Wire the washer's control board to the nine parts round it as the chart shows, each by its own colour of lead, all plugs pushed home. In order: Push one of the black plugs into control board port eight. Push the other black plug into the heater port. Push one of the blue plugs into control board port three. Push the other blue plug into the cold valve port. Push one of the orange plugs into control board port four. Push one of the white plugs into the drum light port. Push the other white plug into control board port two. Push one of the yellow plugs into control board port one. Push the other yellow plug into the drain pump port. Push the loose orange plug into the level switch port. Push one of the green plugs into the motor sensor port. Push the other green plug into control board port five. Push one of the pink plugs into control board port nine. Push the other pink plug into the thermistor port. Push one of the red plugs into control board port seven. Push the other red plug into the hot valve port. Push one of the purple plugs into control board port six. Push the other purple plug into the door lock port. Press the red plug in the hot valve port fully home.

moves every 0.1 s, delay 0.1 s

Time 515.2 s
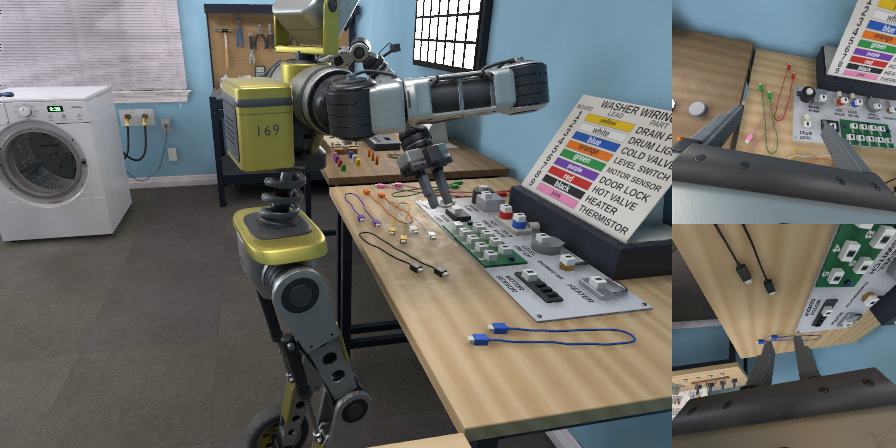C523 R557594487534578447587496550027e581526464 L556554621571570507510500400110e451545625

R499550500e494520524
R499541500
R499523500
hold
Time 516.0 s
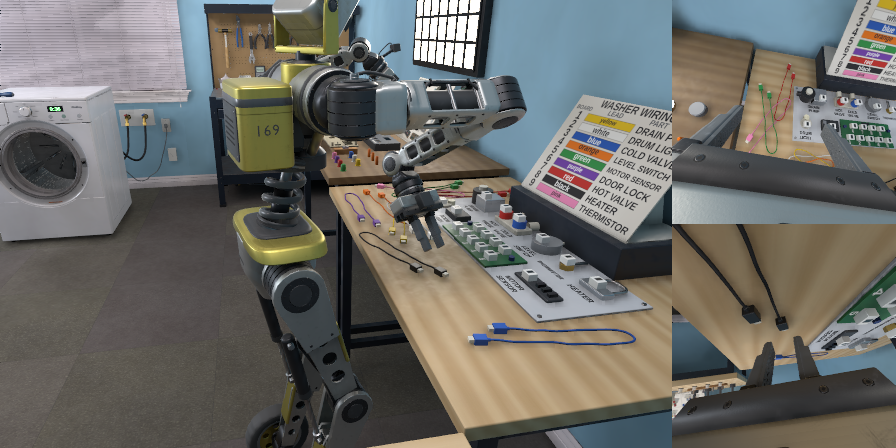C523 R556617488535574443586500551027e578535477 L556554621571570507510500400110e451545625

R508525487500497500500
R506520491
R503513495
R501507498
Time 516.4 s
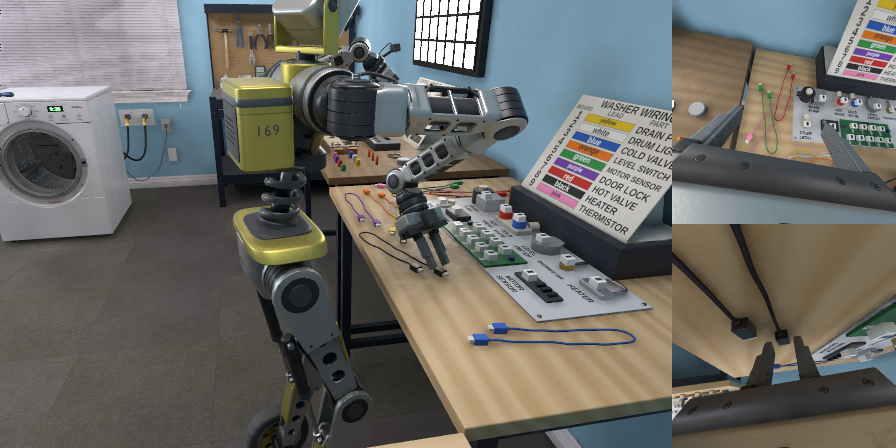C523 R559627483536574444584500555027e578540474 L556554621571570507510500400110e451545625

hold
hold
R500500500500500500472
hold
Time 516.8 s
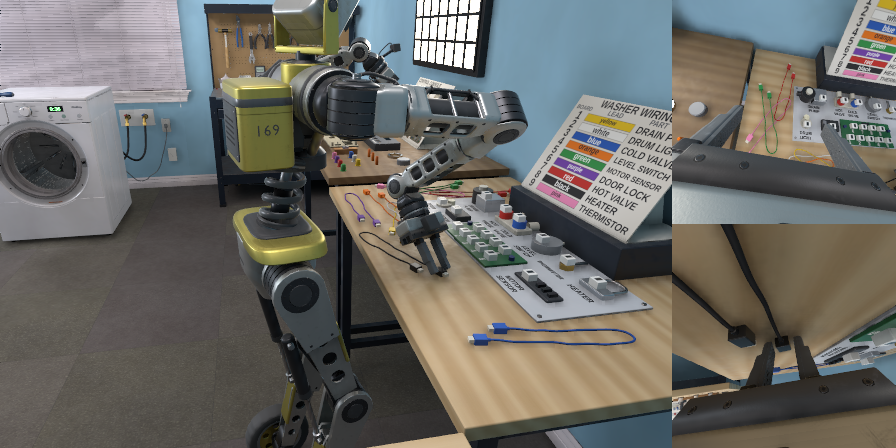C523 R560629482536574444584500554027e578541474 L556554621571570507510500400110e451545625

hold
hold
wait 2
R500481500
R500462501501500501500
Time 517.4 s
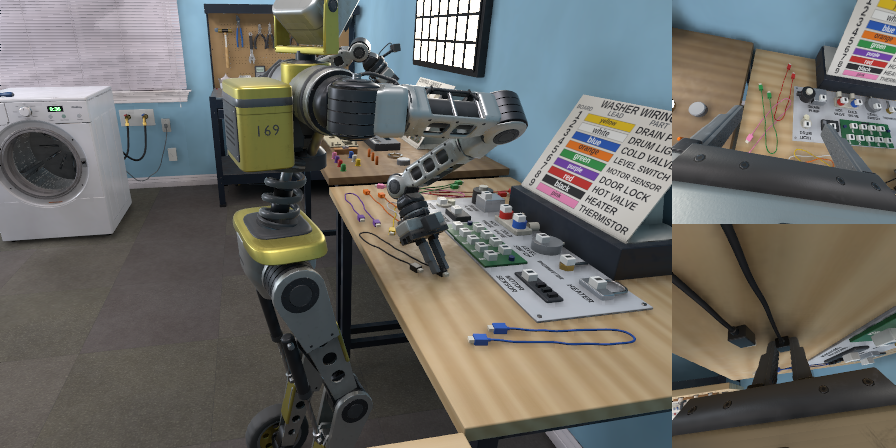C523 R560629482536574444584500554017e578541474 L556554621571570507510500400110e451545625

R503451502507501502500
R505449503513502503500e505454463
R510452507518503505500e502455449
R516459512522503506500e498465437
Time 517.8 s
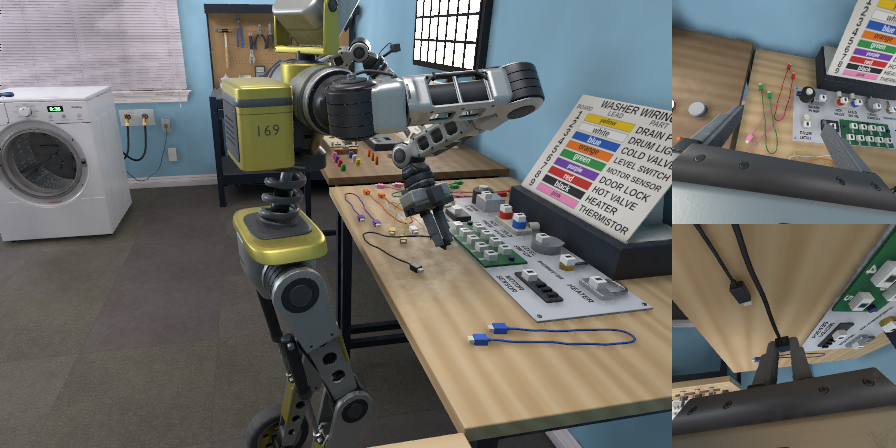C523 R561609483534581452584497553017e581525463 L556554621571570507510500400110e451545625

R522469518526504507500e494480433
R527478522527505508500e491494437
R530485524527505509500e490506444
R532491526527504510500e490514454
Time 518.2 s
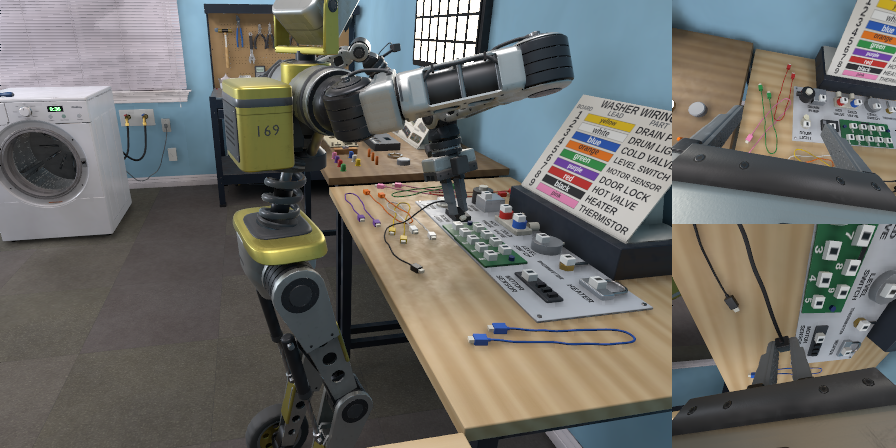C523 R570595490522596484588488545017e579515436 L556554621571570507510500400110e451545625

R533496527527504510500e491517465
R533499527527505510500
R532503527526505511500
R531507526526505512500
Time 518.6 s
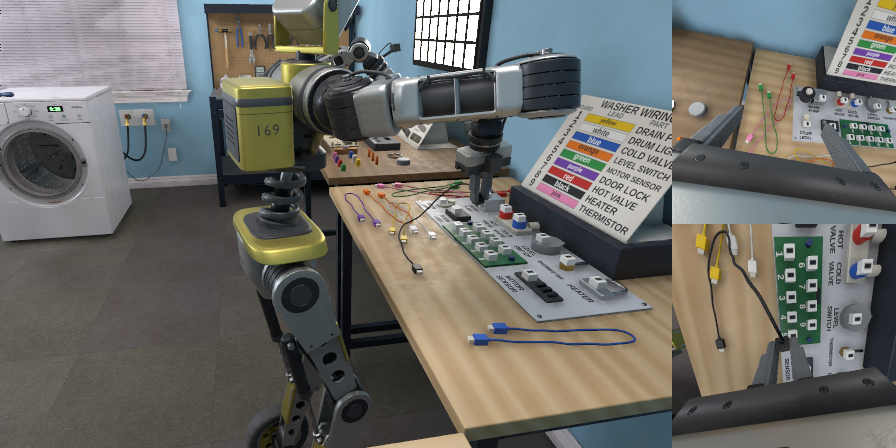C523 R584592502506597523593486533017e575522420 L556554621571570507510500400110e451544625

R529513524526505513500
R526519521526504513500
R521530517524503512500
R514541512520503511500
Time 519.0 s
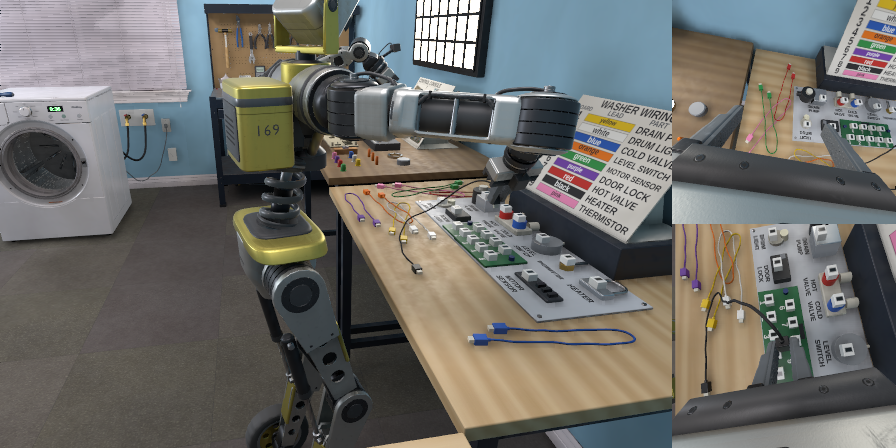C523 R597597513491581558597494523017e574535416 L556554621571570507510500400110e451544625

R507546507512502507500e498537508
R501543503505501503500e499526509
R498526502
R498509501
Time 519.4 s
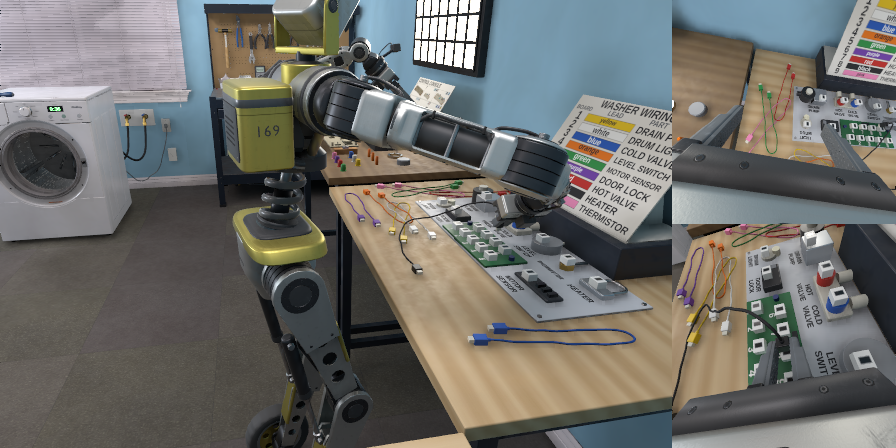C523 R601615516485567573598500519017e574551419 L556554621571570507510500400110e451545625

hold
hold
hold
hold
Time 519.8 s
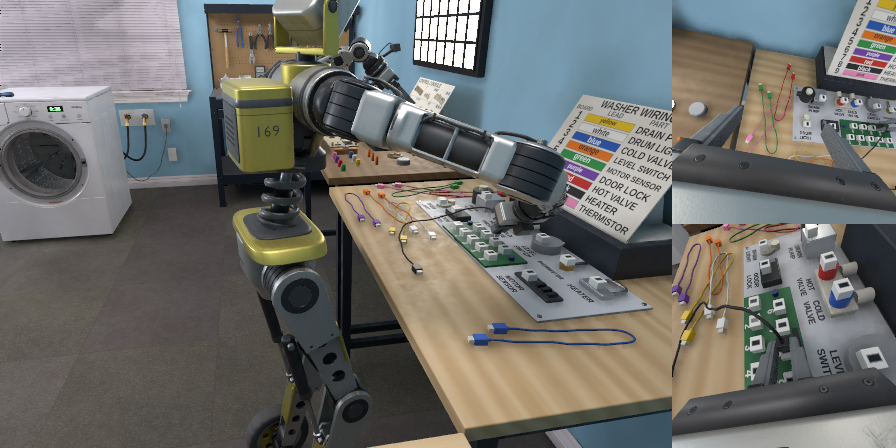C523 R601617516485567573598500519017e573552420 L556554621571570507510500400110e451545625

R500503500
R500505501
R500506501
R500506500
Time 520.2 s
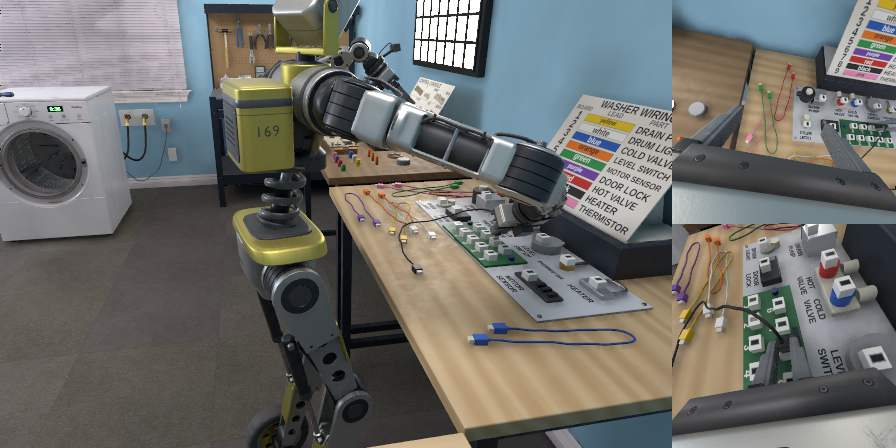C523 R601619516485567573598501519017e573553420 L556554621571570507510500400110e451545625

R499507501
R499509502499500500500
R499513503498500499500
R499515504497500499500
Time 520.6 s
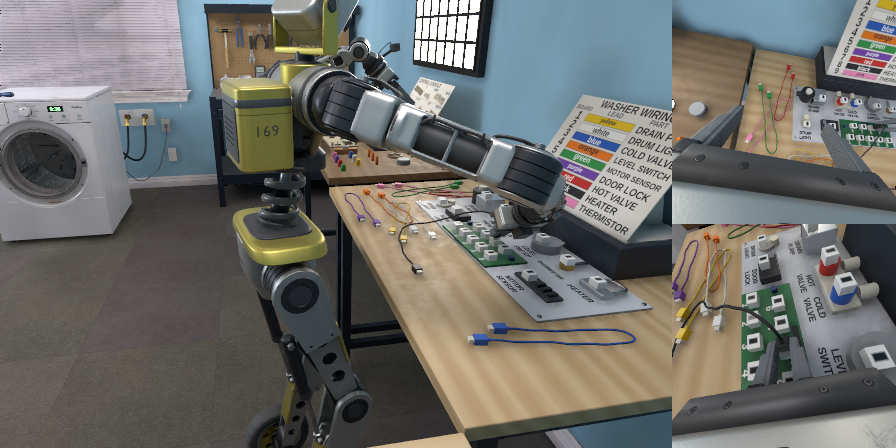C523 R601620516486567573598500519017e573554421 L556554621571570507510500400110e451545625

R499514504
R499509503499500500500
R499505502500500501500
R500500500501500501500
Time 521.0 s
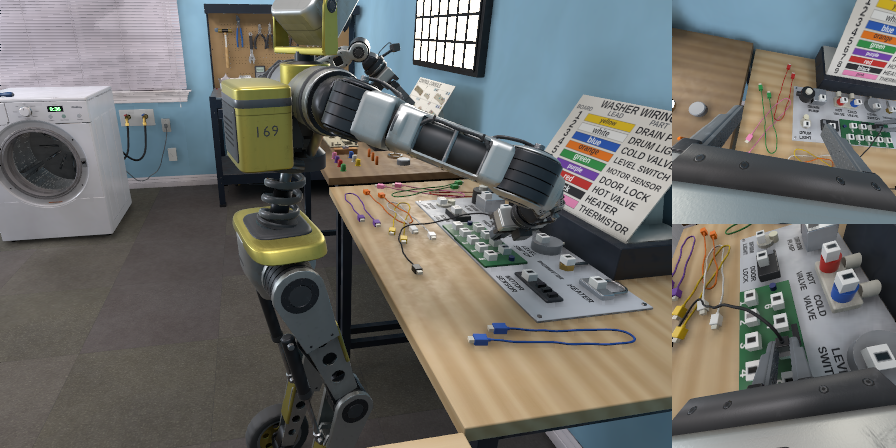C523 R601621516486568572598500519017e574555421 L556554621571570507510500400110e451545625

R500499500
hold
hold
hold
R500499500501500500511
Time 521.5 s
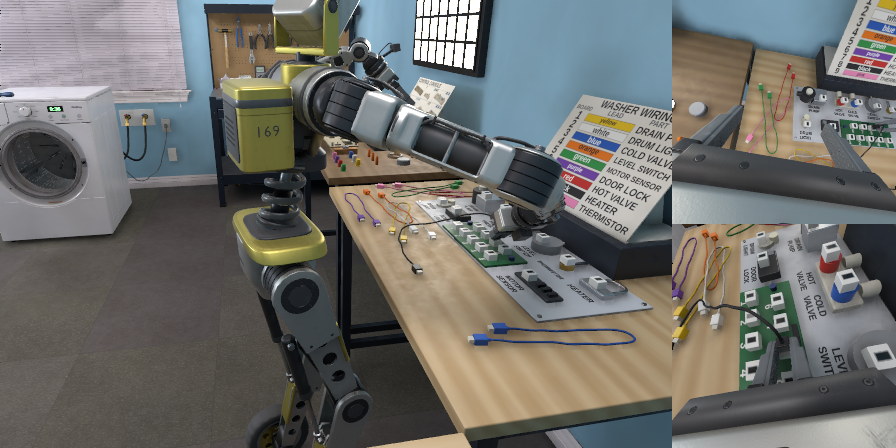C523 R601621516485567573598500519017e573555421 L556554621571570507510500400110e451545625

hold
hold
hold
R503485483
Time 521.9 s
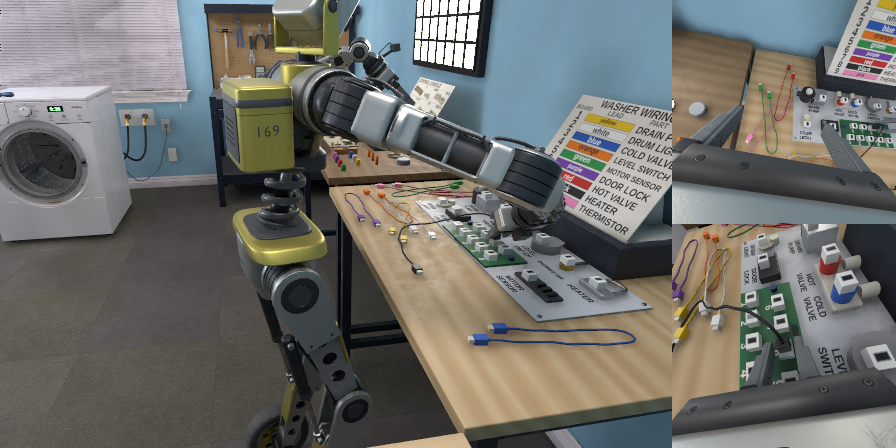C523 R601621516485567573598500519028e573555421 L556554621571570507510500400110e451545625

R505470467498500500500
R503467468493501501500e495471478
R498472478487501503500
R490473486480501504500
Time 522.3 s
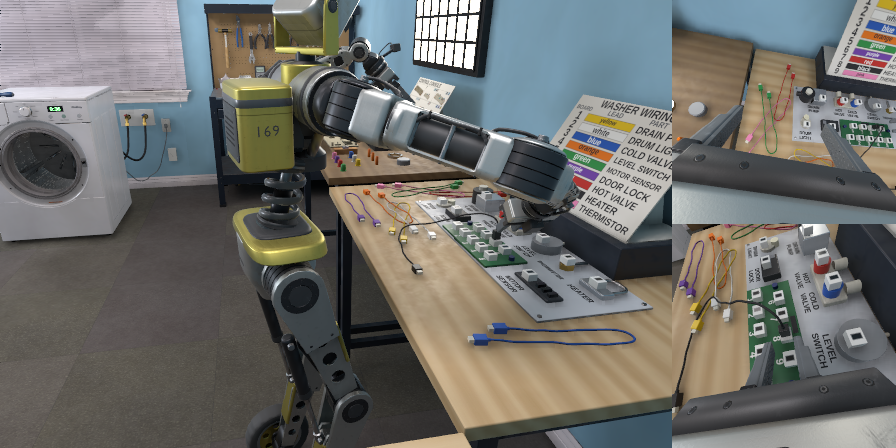C523 R602611506486570570598501519028e571548412 L556554621571570507510500400110e451545625

R483475488474502504500
R476477490471503504500
R471481491470504504500
R466484492470504503500e511470525
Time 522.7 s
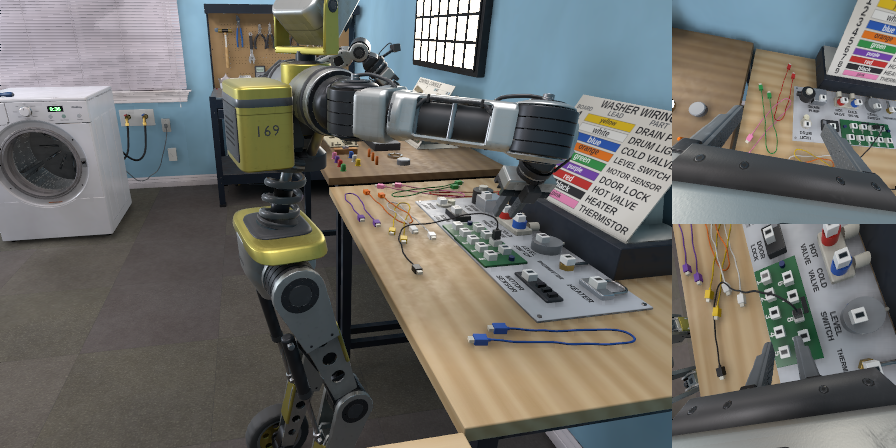C523 R595600500483589542598513513028e573534414 L556554621571570507510500400110e451545625

R463486493471503502500e512473533
R462489493470503501500e511475536
R460492493470504501500e510478542
R460495494471504501500
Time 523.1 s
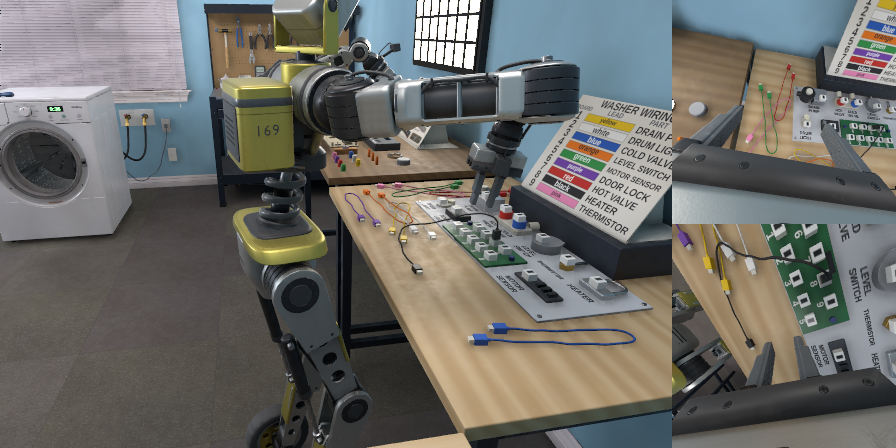C523 R580594497482598501598518500028e578522427 L556554621571570507510500400110e451545625

R460498495471503501500
R461502495471503500500
R463506496471503499500
R467512496471503498500e497510561
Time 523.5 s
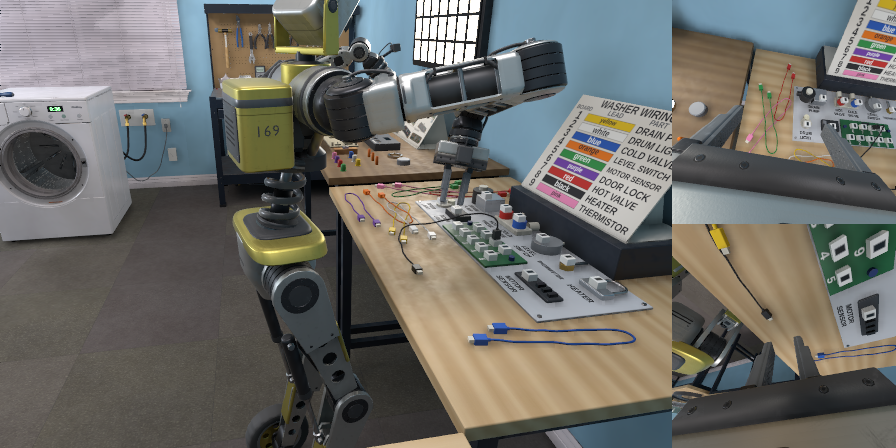C523 R562593494481590460598515487028e581518449 L556554621571570507510500400110e451545625

R470519496471503498500e493519560
R477529498474502498500
R484539499478502498500
R491543499487501499500
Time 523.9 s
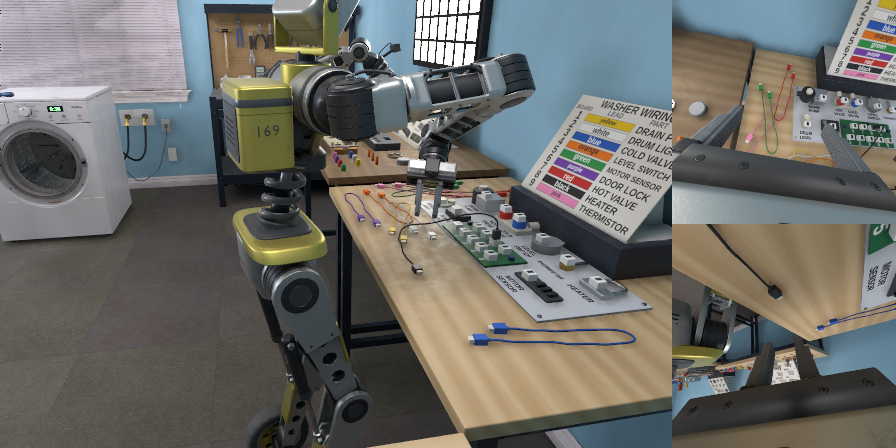C523 R550601493481566427598504479028e578527475 L556554621571570507510500400110e451545625

R496540499
R499525499
hold
hold
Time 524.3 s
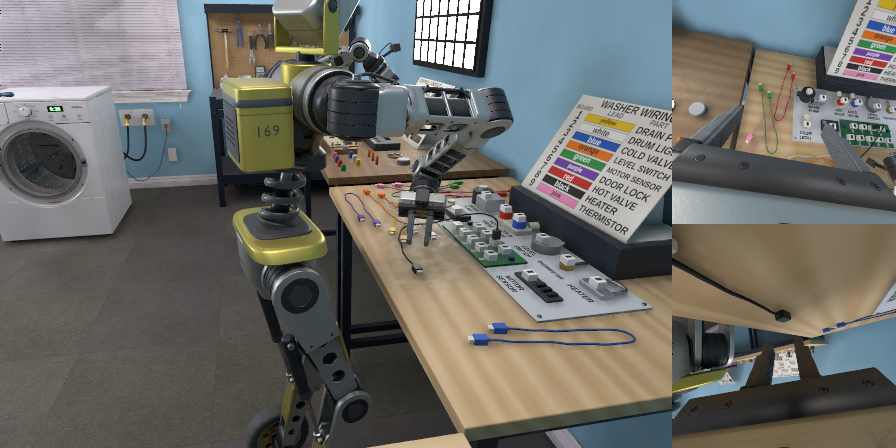C523 R547617492481556420597500477028e575541483 L556554621571570507510500400110e451545625

hold
R500503497501494499500
R500506495501488499500e496499508
R499507494500486500500e494498512
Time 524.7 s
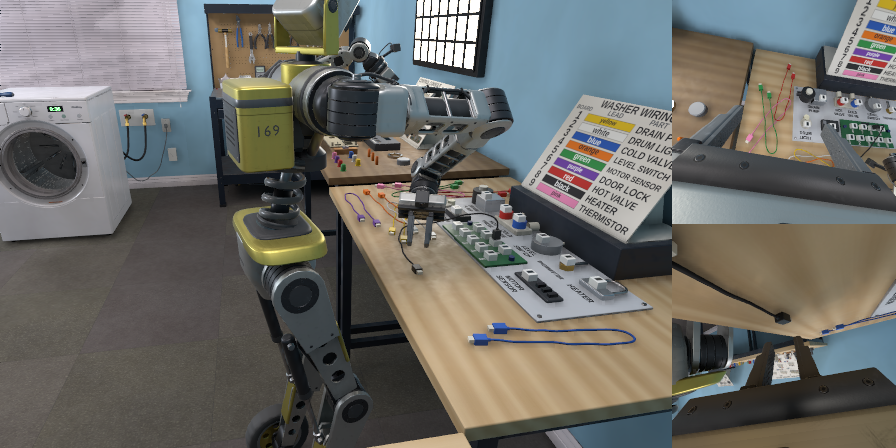C523 R547618492484557420598500481028e575541483 L556554621571570507510500400110e451545625

R499507493500486500500e495502509
R499507493500486500500e496503507
R499507494500486500500e495503508
R499507494500486500500e494501510
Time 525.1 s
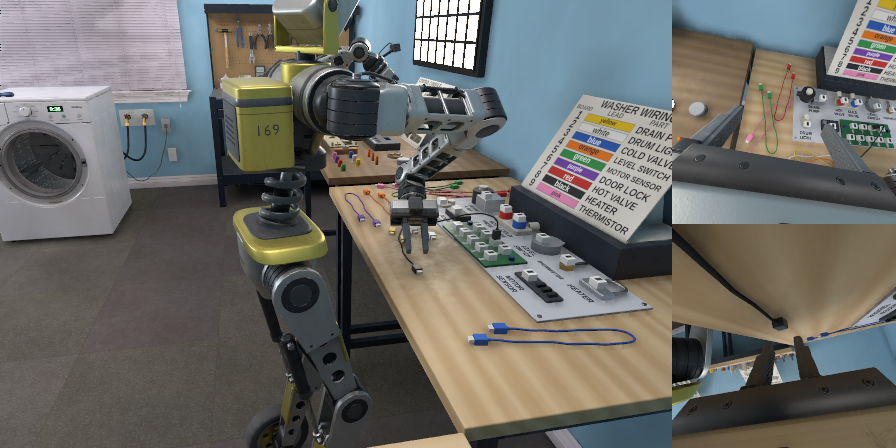C523 R547621489502557418600500502028e572541487 L556554621571570507510500400110e451545625

R499508494500487500500e495502508
R500512493500492500500
R501516492500497500500
R501513494
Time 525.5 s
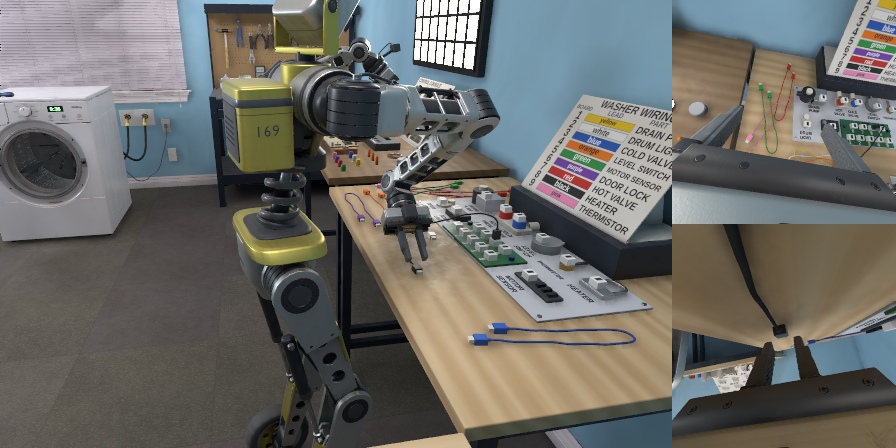C523 R547625486517557420598500520028e570543490 L556554621571570507510500400110e451545625

R500507498
hold
hold
R500500500500500500472
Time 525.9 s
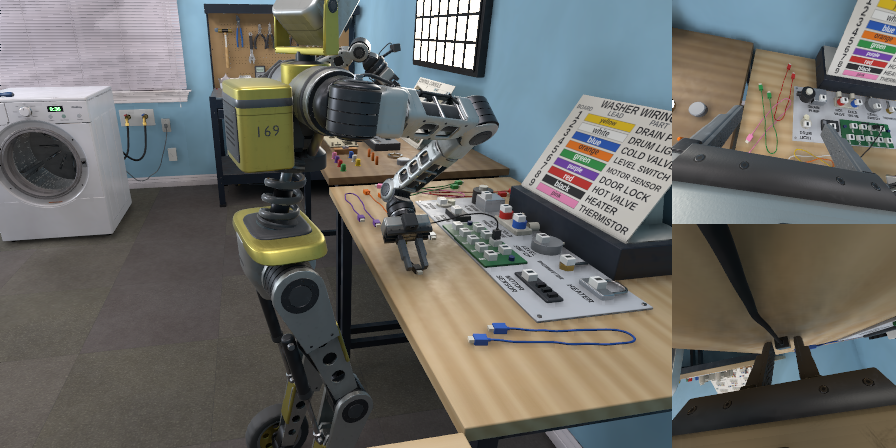C523 R547629485517557420598500521028e570546490 L556554621571570507510500400110e451545625

hold
hold
hold
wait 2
R501482500
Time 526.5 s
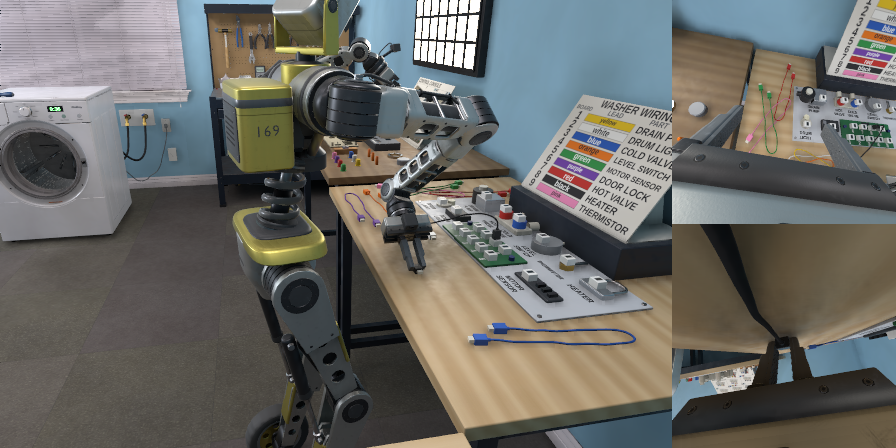C523 R547629485517557420598500521017e570546490 L556554621571570507510500400110e451545625

R501462500501500500500
R502451499504500501500
R504447498507500502500e511450478
R510446497510501503500e512447465
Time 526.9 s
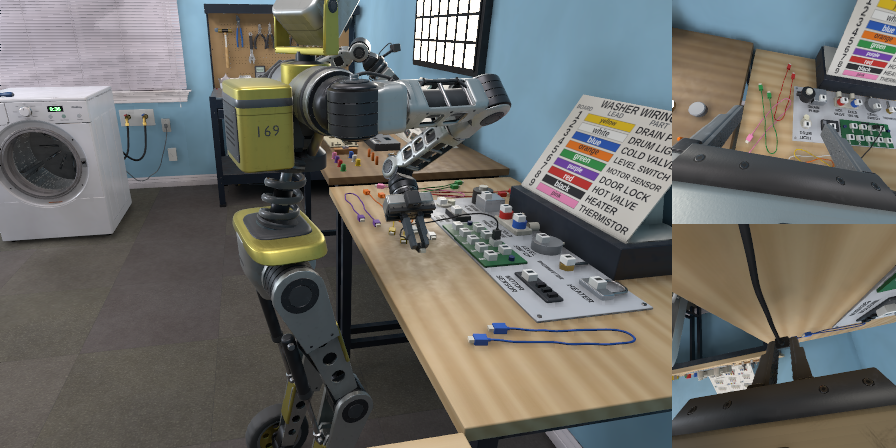C523 R548612485517561423598500521017e573535486 L556554621571570507510500400110e451545625

R516449495514501503500e511450450
R526457492518500503500e508456435
R534465490519500504500
R541473489520500504500
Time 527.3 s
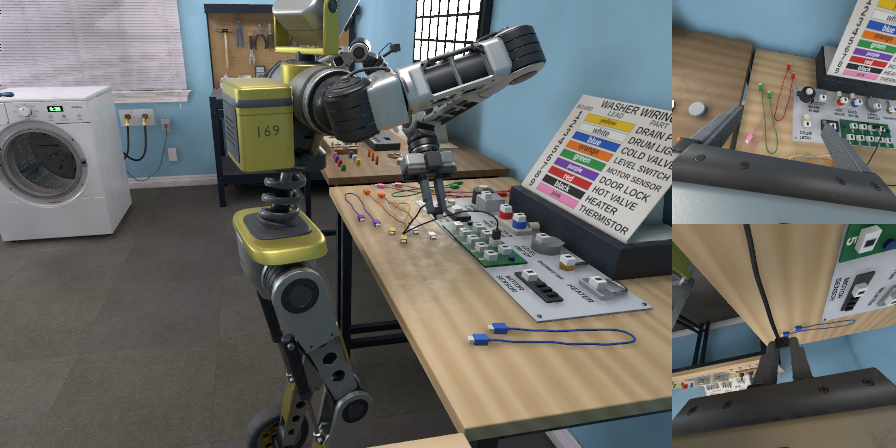C523 R557591482513579440598499521017e578513465 L556554621571570507510500400110e451545625

R546480488521500504500
R548486487520500504500
R550490487520500504500
R551493487520500504500e482513446
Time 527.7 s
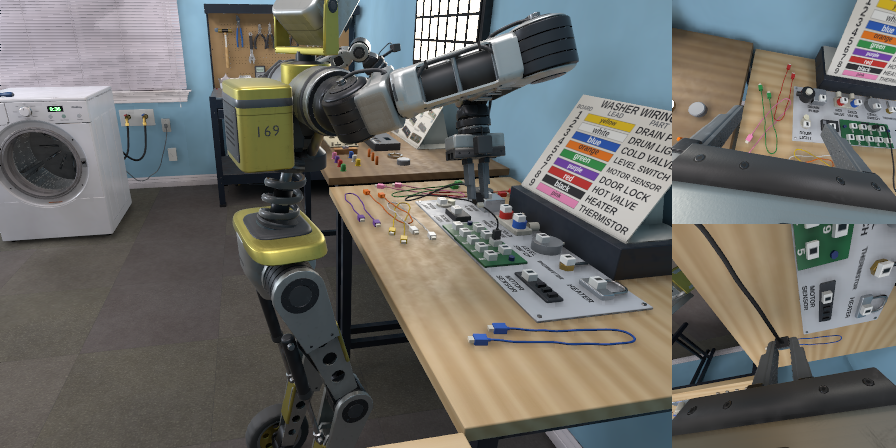C523 R577583477507594467598500520017e575509430 L556554621571570507510500400110e451545625

R552496486519500503500
R552499486519500503500
R551502486520500503500
R551504487520500503500
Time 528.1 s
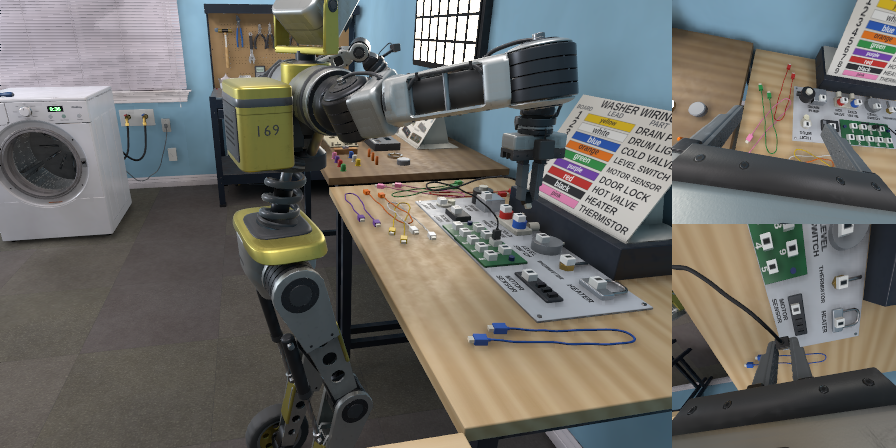C523 R600582471501600497598500520017e568516410 L556554621571570507510500400110e451545625

R551507487520500504500
R550511487520500504500
R547516488521500503500e508514507
R542523490522500503500
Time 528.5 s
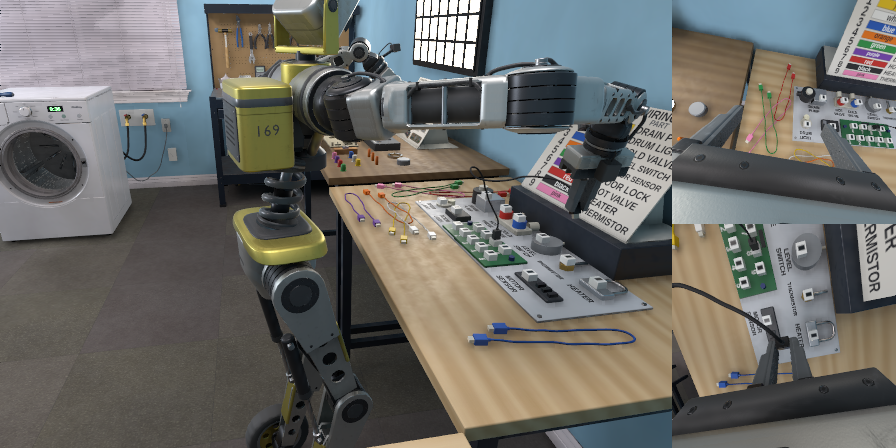C523 R622585465494596527598500520017e567524406 L556554621571570507510500400110e451545625

R537531492521500504500
R526543495517500504500
R516551498513500502500
R507550501507500501500
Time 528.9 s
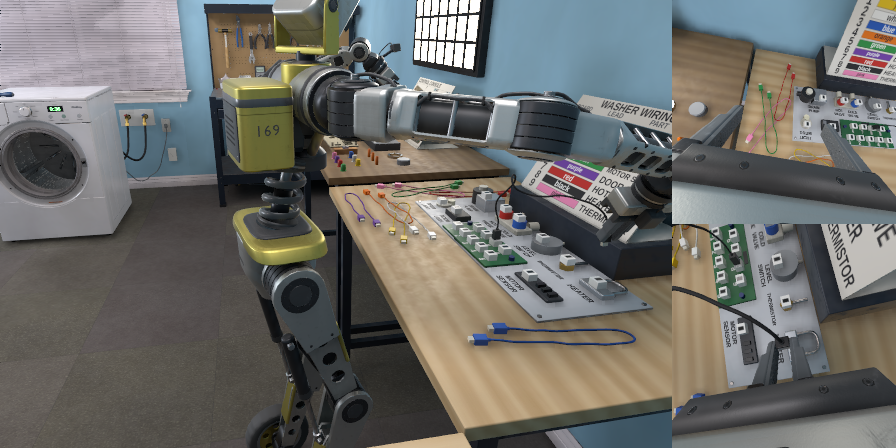C523 R636601461489584553598500520017e573535414 L556554621571570507510500400110e451545625

R502544502
R500526503500500500500
R499509502
hold
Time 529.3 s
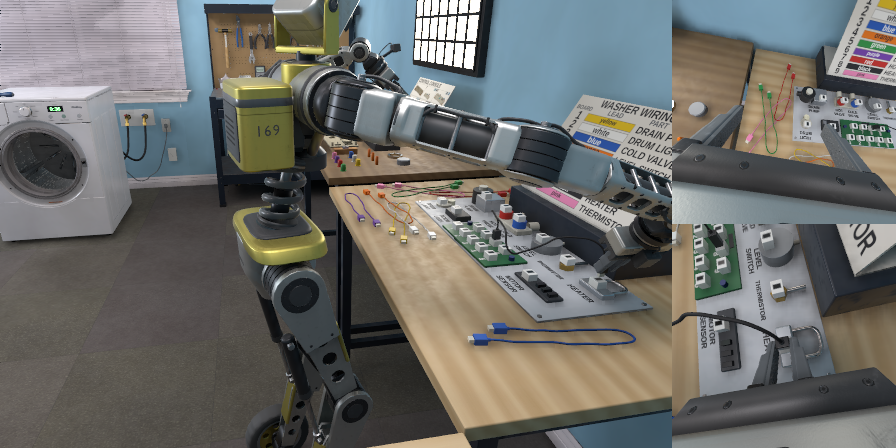C523 R637615461489582556598500519017e576546421 L556554621571570507510500400110e451545625

hold
hold
hold
R500502501
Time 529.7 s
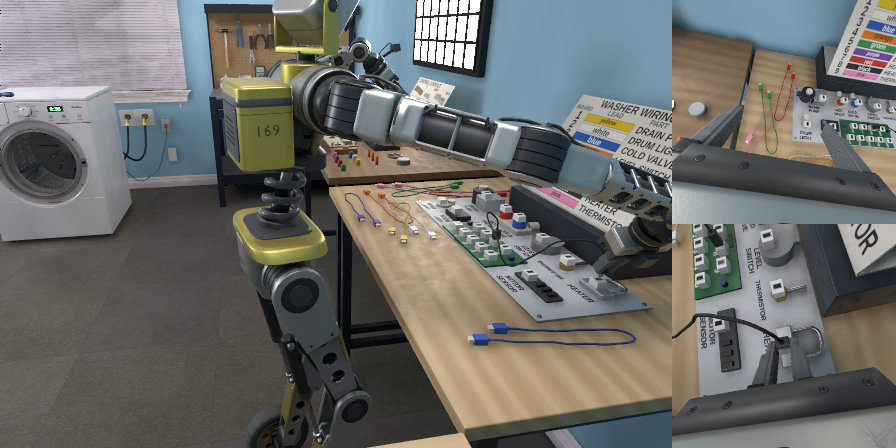C523 R637615461489582556598500519017e575546421 L556554621571570507510500400110e451545625

R500505501
R500506501
R500506501
R500507501
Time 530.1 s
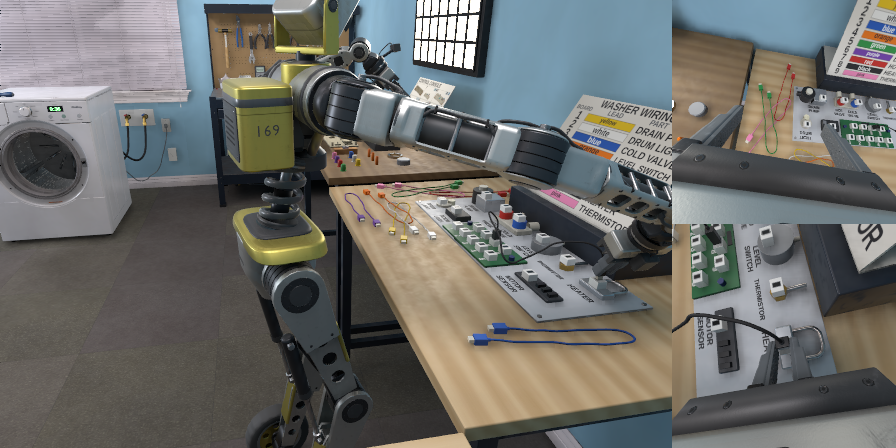C523 R637617461489582556598500519017e576548422 L556554621571570507510500400110e451545625

R499509502499500500500
R499513503498500500500
R499517504497500500500
hold
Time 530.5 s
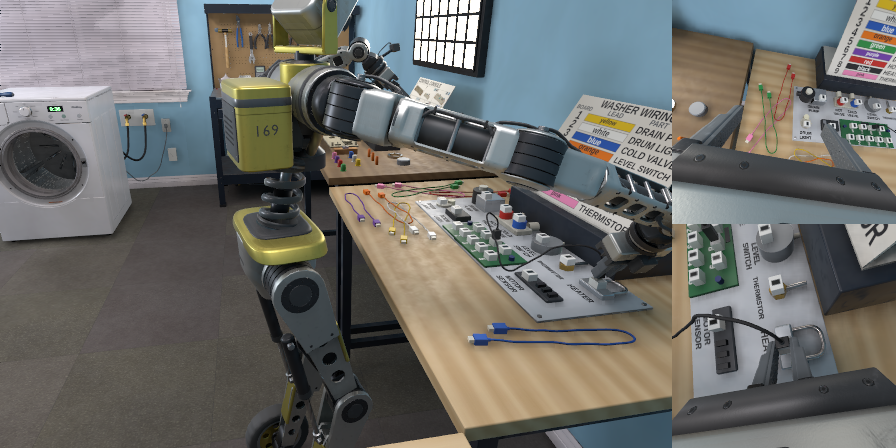C523 R637619461490583556598499519017e576549423 L556554621572570507510500400110e451545625

hold
R500504502500500501500
R500500500502500501500
R500499500
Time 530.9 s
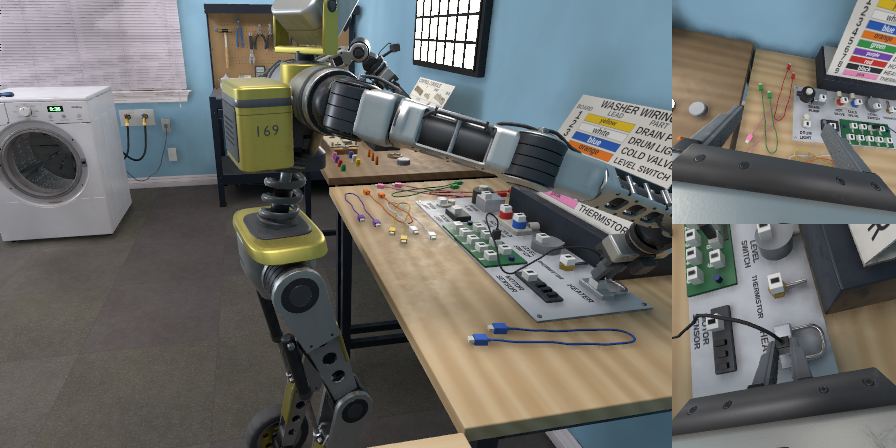C523 R637619461489582556598500519017e576549424 L556554621571570507510500400110e451545625

hold
hold
hold
R500499501500500500511
hold
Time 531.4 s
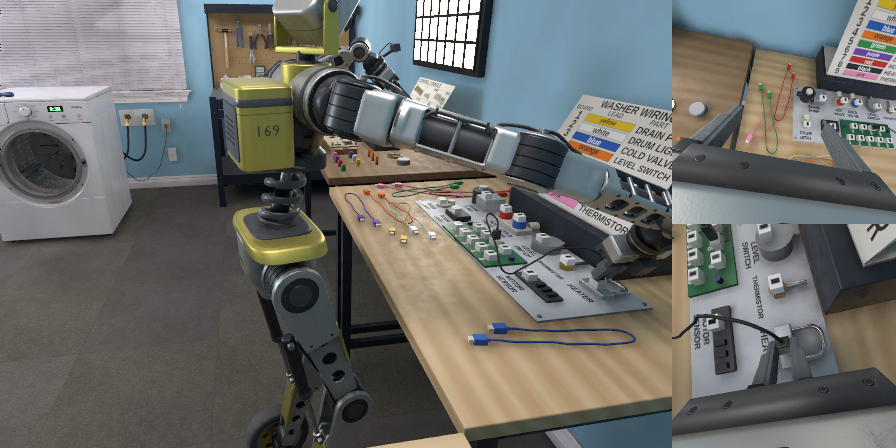C523 R637619461489582556598500519017e576549423 L556554621571570507510500400110e451545625

R500499500
hold
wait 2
R502481487
R504463475500500501500
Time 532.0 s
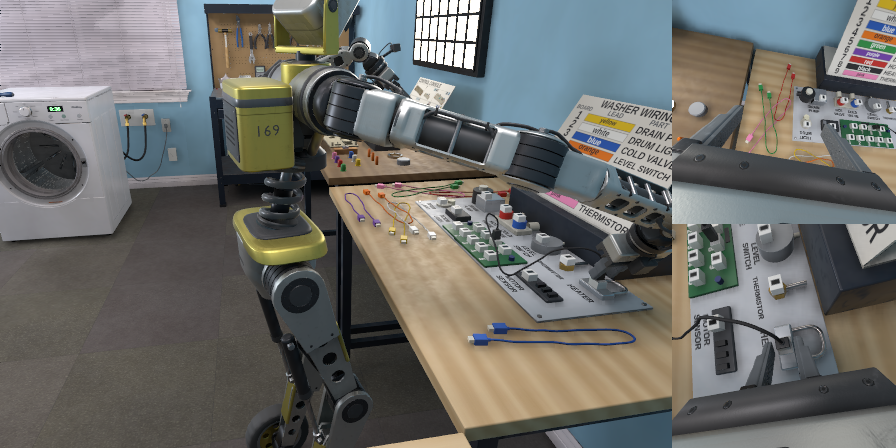C523 R637619462489582556598500519028e576549423 L556554621571570507510500400110e451545625

R502462474497504506500
R496470480493509512500
R486475482489514518500
R476477482486518523500
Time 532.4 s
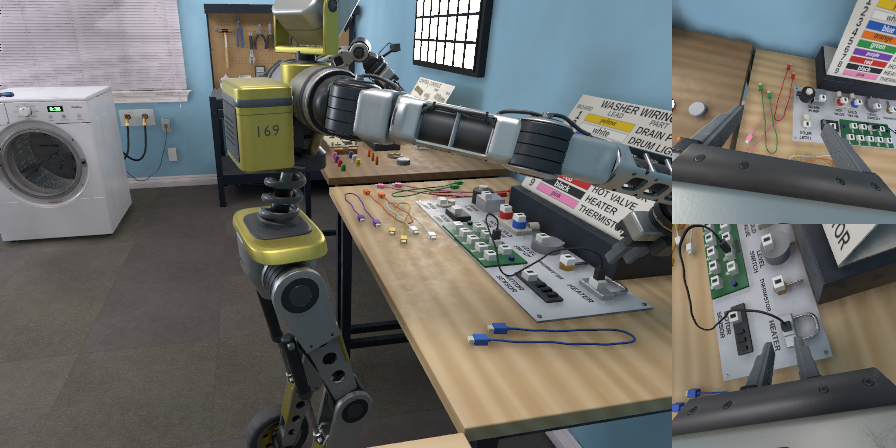C523 R637604452485583553599510512028e575542419 L556554621571570507510500400110e451545625

R468481481484520524500e492479482 Le500501500
R462485480483520523500
R458488480482519522500
R456490480482519521500
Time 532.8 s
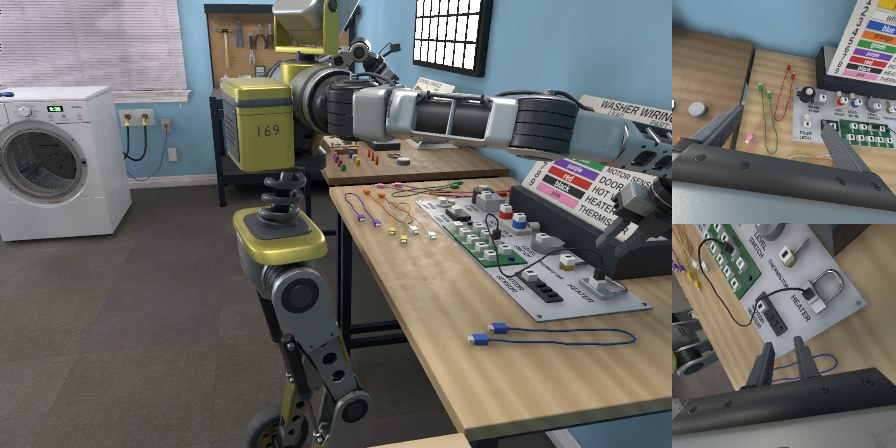C523 R624596443470587540588541478028e571533411 L556554621571570507510500400110e451545625

R454492480481519520500
R453495480480519519500
R452498480479518518500e479496479
R452500480478518517500e480497481
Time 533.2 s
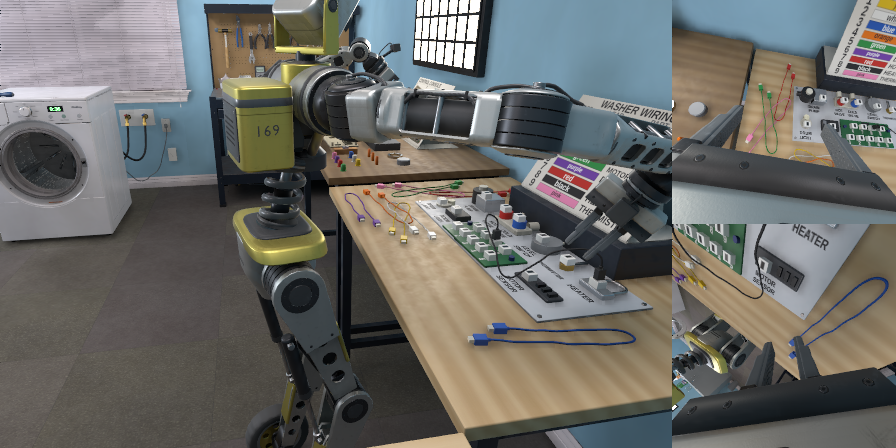C523 R605592434454585526562552441028e563531400 L556554621571570507510500400110e451545625

R454503481477518516500
R456507482475517516500
R459513483474517515500
R463520485474517514500
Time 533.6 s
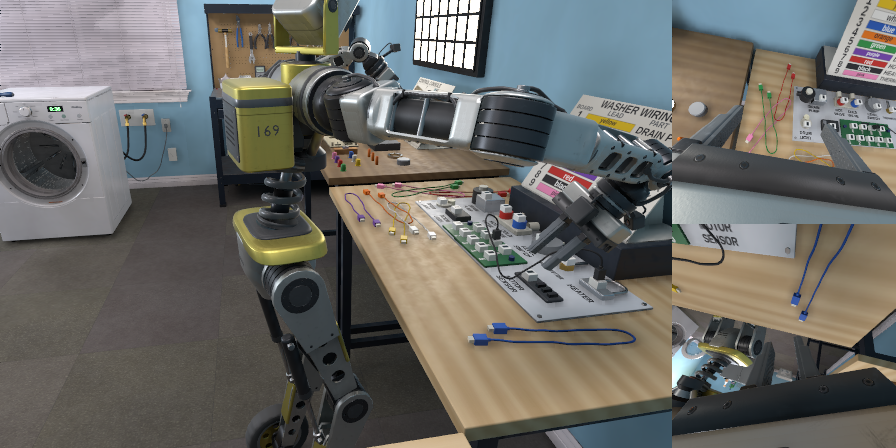C523 R584593426439578511531536412028e554531392 L556554621571570507510500400110e451545625

R471530489475515512500
R480540493478512509500
R489543496487507505500
R496540498496502502500
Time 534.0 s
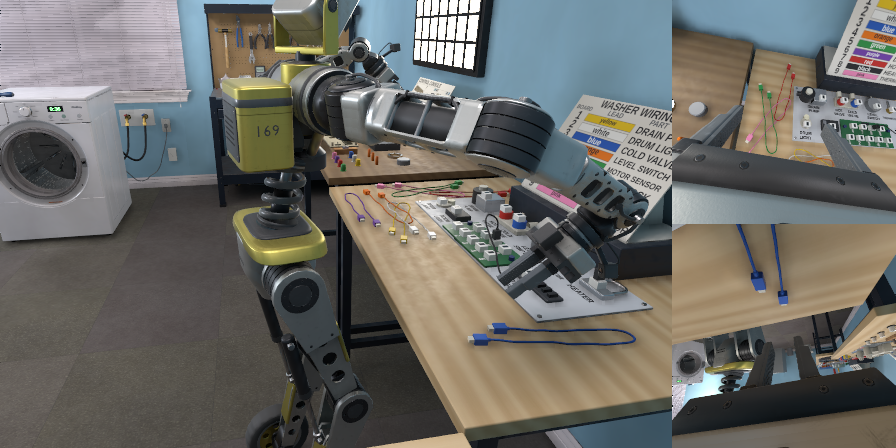C523 R571606421427568499506504400028e555534393 L556554621571570507510500400110e451545625

R500524500
R500508500
hold
R500500500
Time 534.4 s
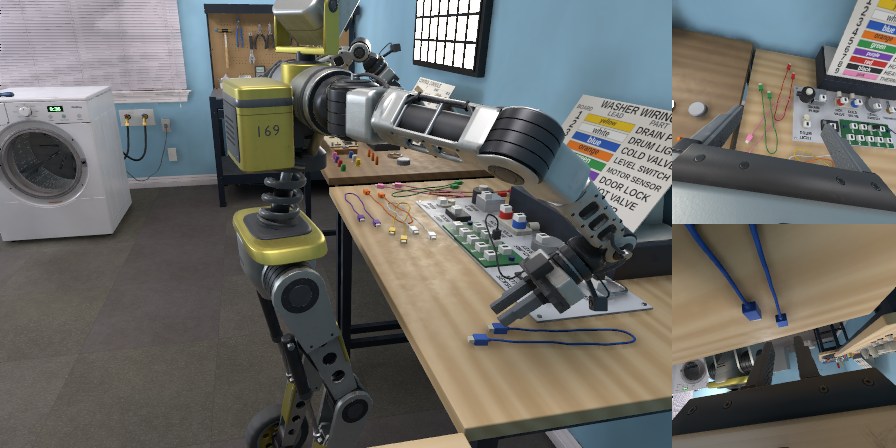C523 R570617420425567497504500400028e560537397 L556554621571570507510500400110e451545625

R499502500
R492512500500502500500e497507498
R486522499500504500500e493512495
R486524499
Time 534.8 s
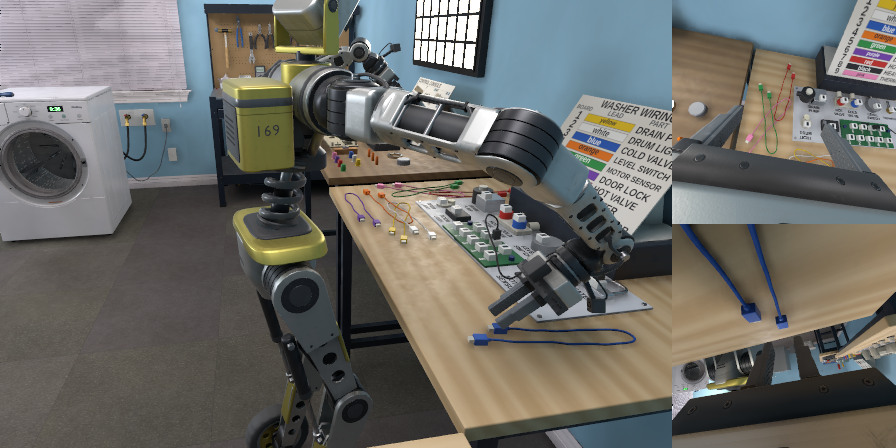C523 R569619420426567498503500400028e559538396 L556554621571570507510500400110e451545625

R490520500
R494513500
R497507499
hold
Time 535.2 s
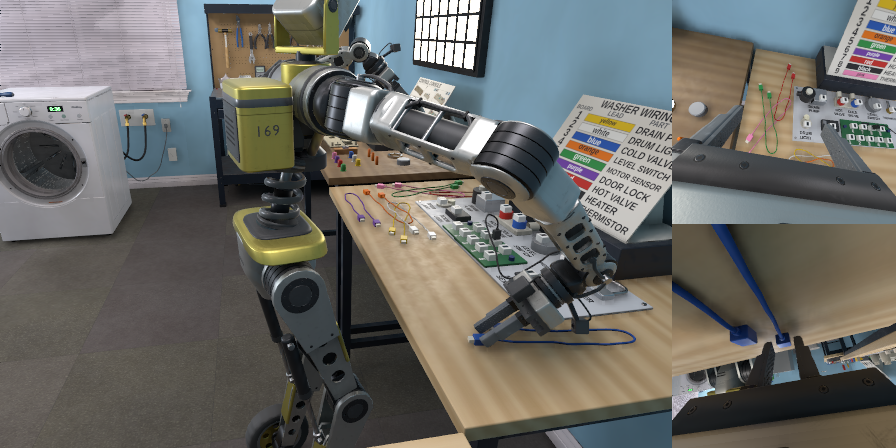C523 R564628420425567500500500400028e558542396 L556554621571570507510500400110e451545625

hold
R500500500500501500472
hold
hold
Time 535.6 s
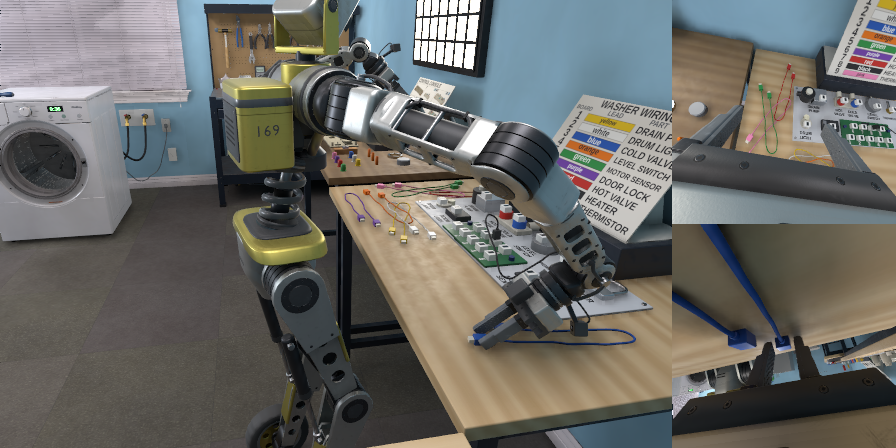C523 R564629420426567500500500400020e558542396 L556554621571570507510500400110e451545625

hold
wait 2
R500481501
R501462502502499499500
R502451505508495496500
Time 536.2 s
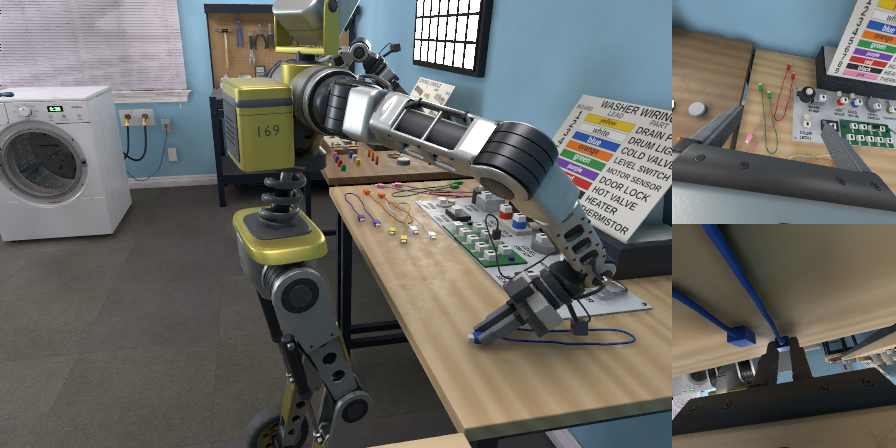C523 R564626420425567501499500400017e557541394 L556554621571570507510500400110e451545625

R502449511515492494500
R505454522521489492500
R507461532524486490500
R510470542525484488500
